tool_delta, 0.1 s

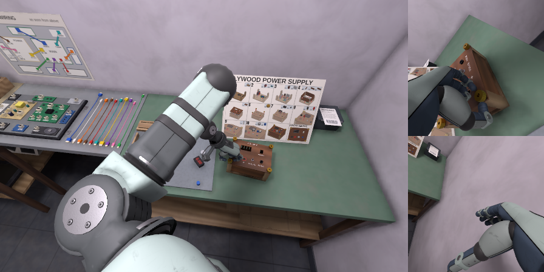R 520 214 -184, 0 100 0, 69 0 73, 81, tips 13 -10 103, 18 89 104, 3 90 105, -11 90 102. L 103 680 403, 0 100 -1, -100 0 5, 15, tips 14 -20 91, 14 -59 91, 6 -37 62, -8 -34 55. Base. Head 43 52. Camera 763, 0 79 62, 100 0 0

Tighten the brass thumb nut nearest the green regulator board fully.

R500500500 L499500496500500500499t501500500i500500500m500500500r500500500 B500500500
